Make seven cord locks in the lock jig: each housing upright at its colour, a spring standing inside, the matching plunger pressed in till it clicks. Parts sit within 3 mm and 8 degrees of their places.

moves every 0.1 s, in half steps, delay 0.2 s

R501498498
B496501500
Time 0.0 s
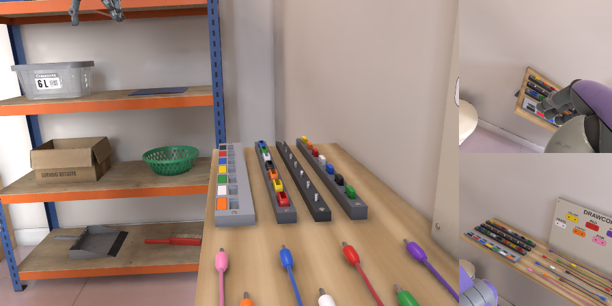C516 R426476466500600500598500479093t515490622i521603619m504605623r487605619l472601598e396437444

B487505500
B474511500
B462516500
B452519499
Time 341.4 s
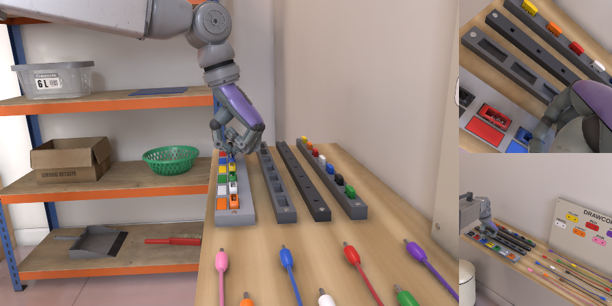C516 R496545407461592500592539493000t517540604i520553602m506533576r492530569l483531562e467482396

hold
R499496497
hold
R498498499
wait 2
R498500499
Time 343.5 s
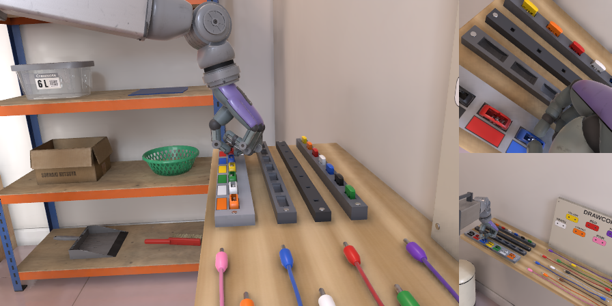C516 R496545407461592500592538493000t518537604i519558603m507534583r492531576l482532568e467482396

Rl500500502
Rm500501502
R498496499m500501502
R498492499
R500486496
R508480477
R514478460
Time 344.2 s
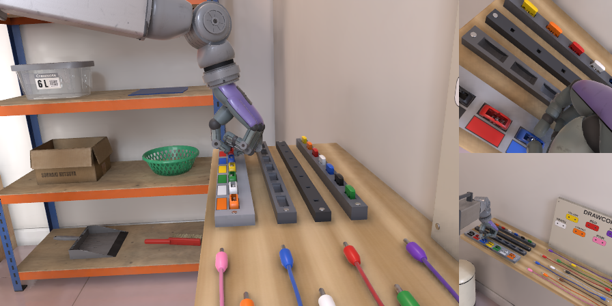C516 R496545407461592500592538493000t518537604i519558603m507536587r491531578l482532570e467482396

R511484465
hold
hold
hold
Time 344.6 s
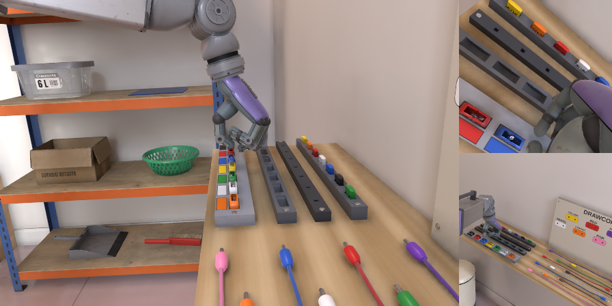C516 R499541402461592501592538493000t518537604i519558603m507536587r491531578l481532570e469479392

R498494499t500496500i499504501
R497492501496500498500t500494500i499506501
R496492507484496496500
R495496513471492494500
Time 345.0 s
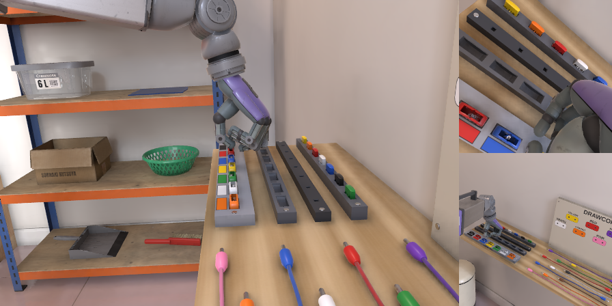C516 R499541402461592500592539493000t518537604i519558603m507536587r491531578l481532570e469479391

R495498518464490490500
R496500521463490490500
R496500521463490490500
R496500521463490490500
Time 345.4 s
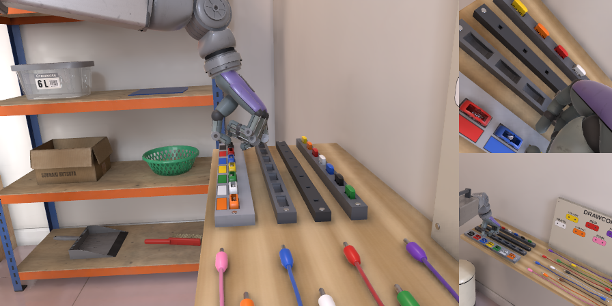C516 R498540404465593484594534491003t518531604i518564604m507536587r491531578l481532570e467479400

R494500520462490491500
R494500520462492491500
R494500520463492490500
R495498522463490490500
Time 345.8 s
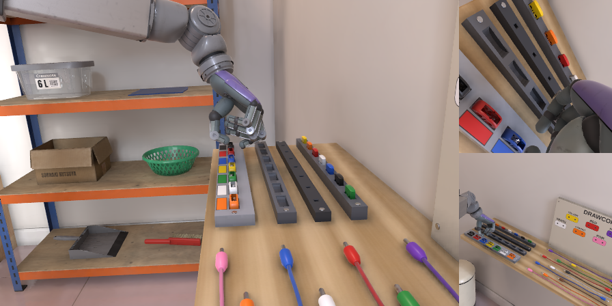C516 R498541406473589462596525490004t518531604i518564604m507536587r491531578l481532570e463483414

R495498522463488490500
R494500520462490491500
R494502520463490490500
R496500521464490490500
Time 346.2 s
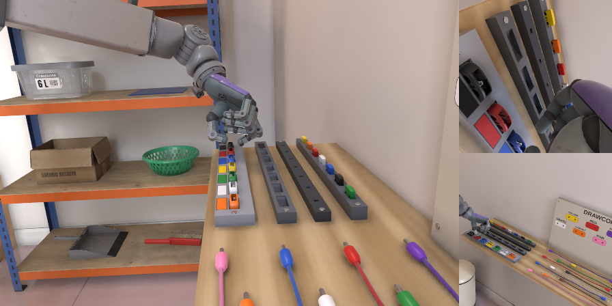C516 R498540411483575437599515491004t518531604i518564604m507536587r491531578l481532570e459489428

R496500521464490490500
R494500520462492491500
R494502520462490491500
R495502518464490490500
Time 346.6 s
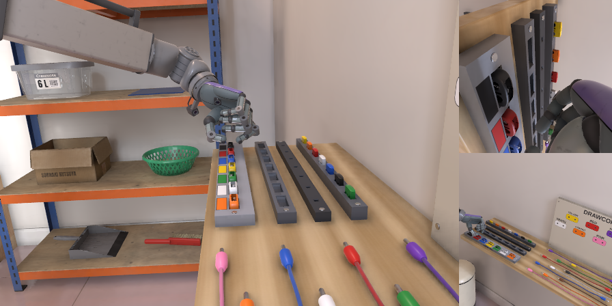C516 R497540414493558419600506495004t518531604i518564604m507536587r491531578l481532570e455498438

R496502512477494492500
R498502504490498497500
hold
hold
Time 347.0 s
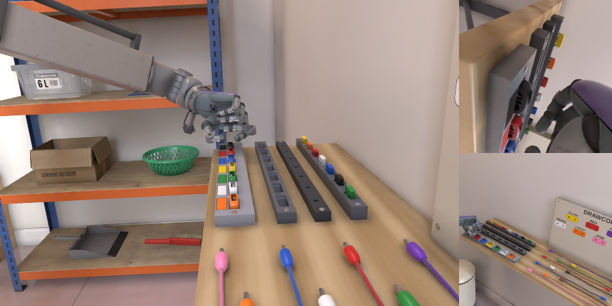C516 R497540417501538408600499501004t518531604i518564604m507536587r491531578l481532570e451508446

hold
R498512499
R496524498
R496522498
hold
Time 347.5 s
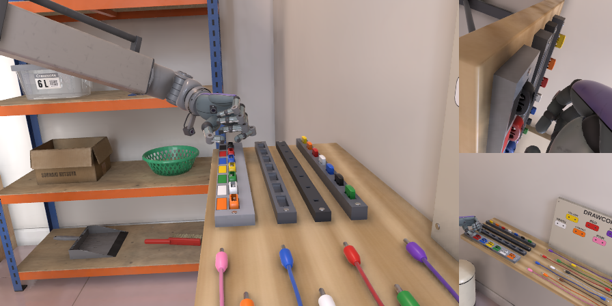C516 R497540417501538407600500501004t518531604i518564604m507536587r491531578l481532570e451509446

hold
hold
hold
R498502499
R498504499
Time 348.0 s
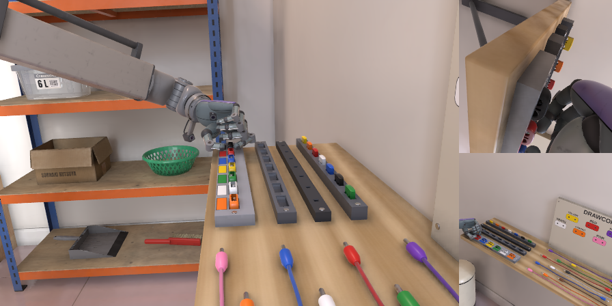C516 R496544417501538407600500501004t518531604i518564604m507536587r491531578l481532570e451512446

R498504499
R501504498
R501504498
hold
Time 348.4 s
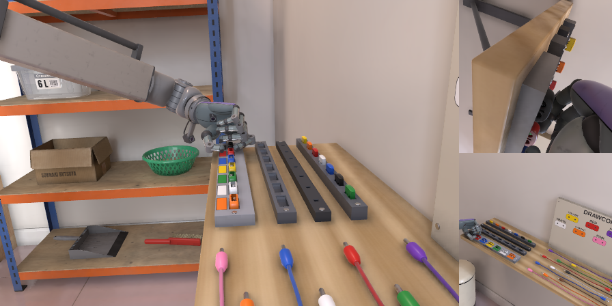C516 R496545417501538407600500501004t518531604i518564604m507536587r491531578l481532570e451512446

R498500499
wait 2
Rt500503500i500497500
Rt500505500i500496499
Ri500496499
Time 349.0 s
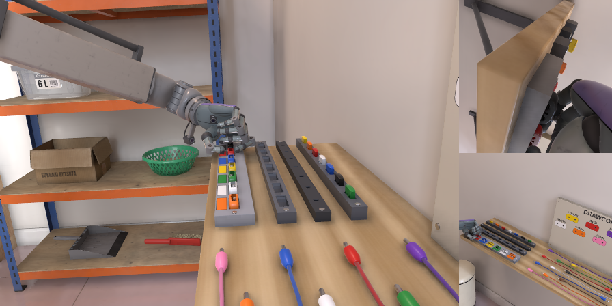C516 R496545417501538407600500501004t517531604i518564604m507536587r491531578l481532570e451513446

Ri500499500
Ri500501500
Rt500502500
hold
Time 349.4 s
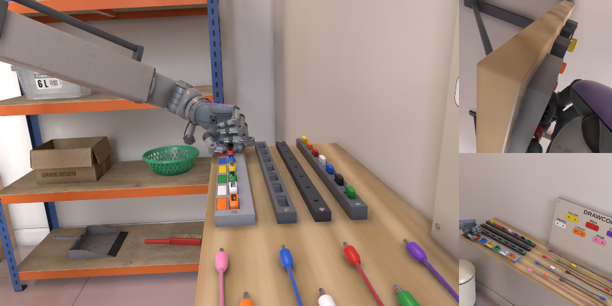C516 R496545417501538407600500501000t517536604i518561604m507536587r491531578l481532570e451513446

Rt500503500
hold
Rt501500500
Rt501500499i501497499m500500498r500500498l501500499
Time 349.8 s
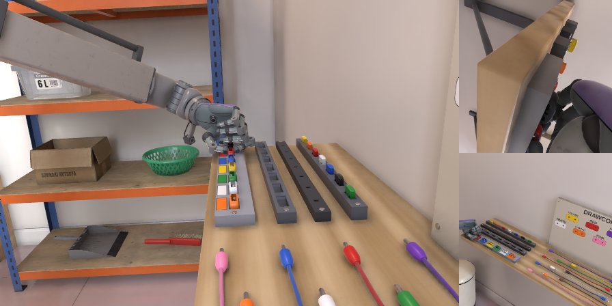C516 R496545417501538407600500501000t517538604i518563604m507536587r491531578l481532570e451513446

Rt501501498i501496498m500498496r501499496l502499496
Rt500500499i500497499m500498496
Rt500501499m500498496r500499496l501499496
Rm500499496r500499496
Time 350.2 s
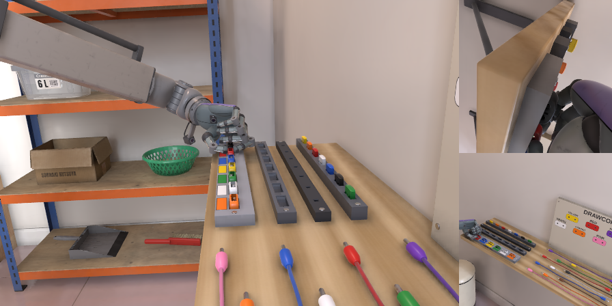C516 R496545417501538407600500501000t517538603i519562604m507535585r492531576l482531568e451513446

Rr500499496l501500498
Rm500500497
hold
R499494497m500500498r500500498
R499488497
R498482499
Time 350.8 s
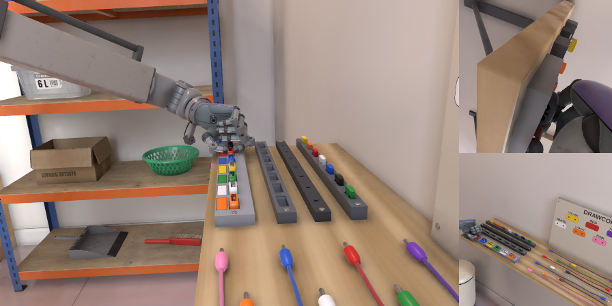C516 R496545417501538407600500501000t517538603i518561604m507534579r492529572l483531564e451513446

R498480499
R498476499
R499468497
R498470499
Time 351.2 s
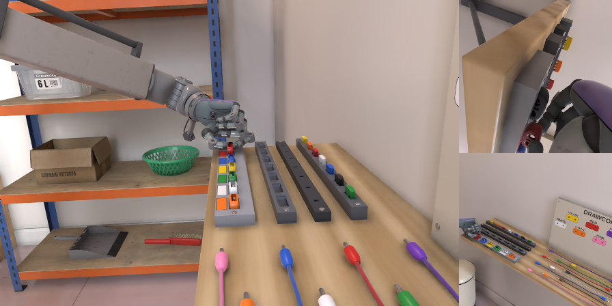C516 R496543417501538407600500501000t517537603i518561604m507534578r492529572l483531564e451511446

R498482499
hold
hold
R509496473513500500500
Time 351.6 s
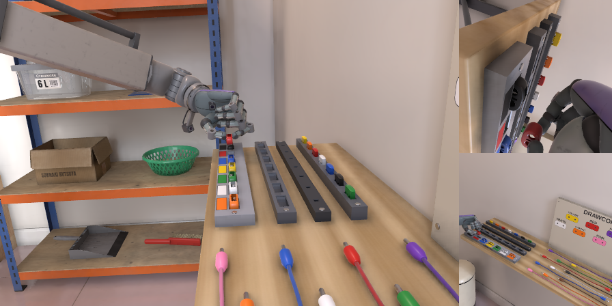C516 R496538417501538407600500501000t517537603i518561604m507534578r492529572l483531564e451507446

R518494448527500500500
R522492432536500501500
R521492434537500499500
R523492435537500499500
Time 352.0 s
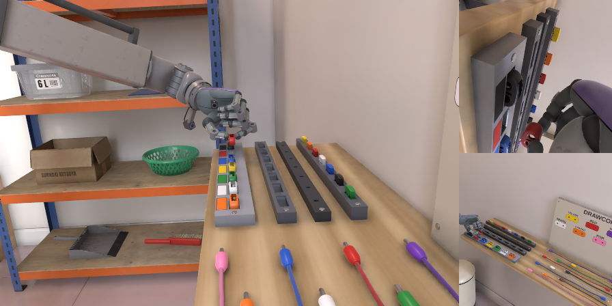C516 R498538413500545411600500501000t517537603i518561604m507534578r492529572l483531564e452503440

R523492438537500499500
R523494435538500500500
R523494435538500500500i500498499r499500498
R523492435537500499500
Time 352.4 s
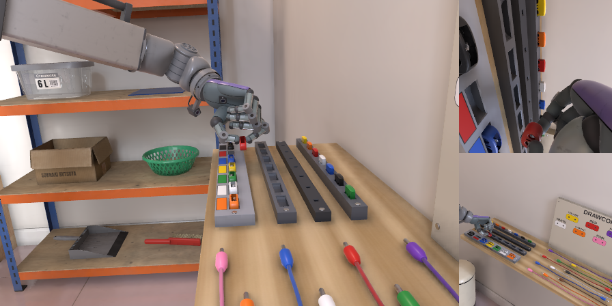C516 R503538401500566425600500500000t517537603i518561604m507534578r492529572l483531564e455494423

R523492435537500499500
R522492437537500499500
R523494435537500499500
R524498432537500499500
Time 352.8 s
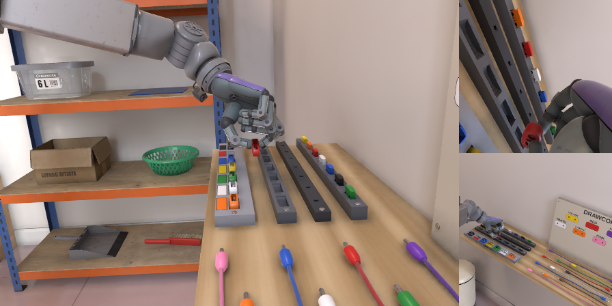C516 R508537389500583444600500500000t517537603i519561604m507534578r492529571l483531564e458487403

R524502427535500498500
R526504423535500498500
R526506423537500499500
R526506423536500501500
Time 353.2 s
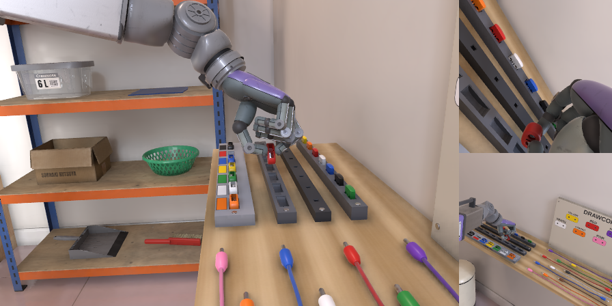C516 R512538379500593463600500500000t517537603i519561604m507534578r492529571l483531564e462483383

R525506423536500501500
R526506423535500498500
R525506425535500498500
R525506425535500498500
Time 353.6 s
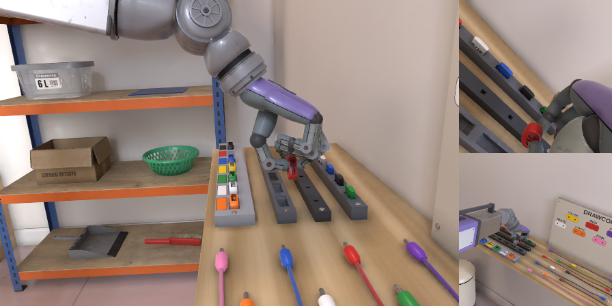C516 R518540363499599489600501500000t517537603i519561604m507534578r492529571l483531564e467483362

R524506429537500499500
R513506453537500499500
R504504479536500501500
R499500497536500501500
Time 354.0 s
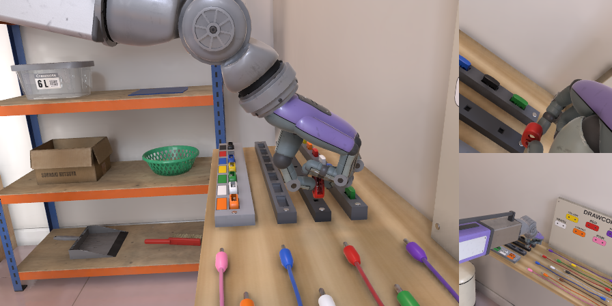C516 R523541351500599510600500501000t517537603i519561604m507534578r492529571l483531564e472485340

R498498499537500499500
R498500499537500499500
R498500499537500499500
R498500499536500501500
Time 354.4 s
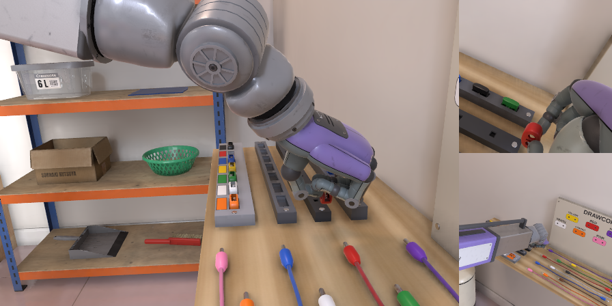C516 R525542348500593537600500501000t517537603i519561604m507534578r492529571l483531564e473489329

R498500499536500501500
R498500499537500499500
R498500499537500499500
R498498499538500500500
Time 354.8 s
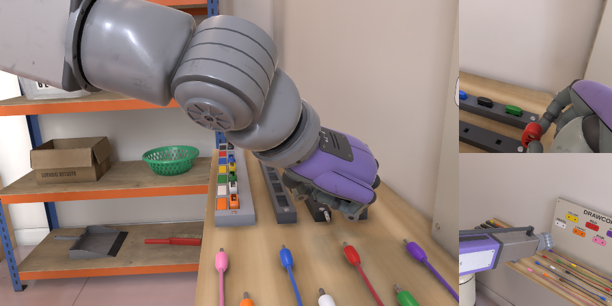C516 R525542349499581558600500501000t517537603i519561604m507534578r492529571l483531564e474495321

R498496499538500500500
R498494499540500501500
R499492497540500501500
R498494499540500501500
